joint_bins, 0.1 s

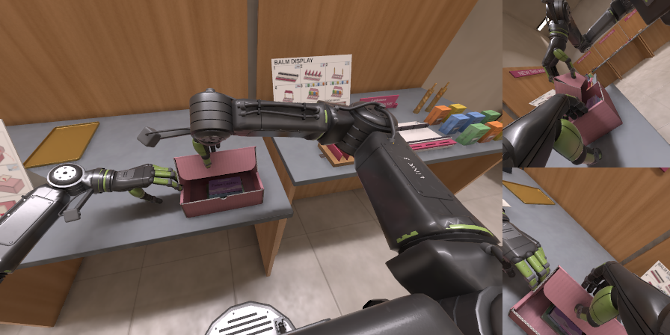R joints 91 19 -79 109 53 -91 76, 482 20 1027, 10 2 -99, 98 16 11, 29, tips 16 23 124, 21 67 125, 4 67 125, -12 65 122, -27 67 109. L joints 45 49 -44 86 127 -68 -75, 472 150 917, 3 -54 -84, -2 84 -54, 71, tips 15 -4 124, 21 -89 125, 4 -90 125, -12 -90 122, -27 -90 109. Torso joints 386. Base. Camera 97 -18 1357, 68 -16 -71, -23 -97 0

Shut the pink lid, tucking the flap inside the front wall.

124 130 121 142 108 125 140 79 128 127 128 128 128 128 128 129 128 128 128 128 128 128 128 128 128 129 128 128 128 128 149 128 128 128 128 128 128 128 128 128 128 128 128 128 128 128 128 128 128 128
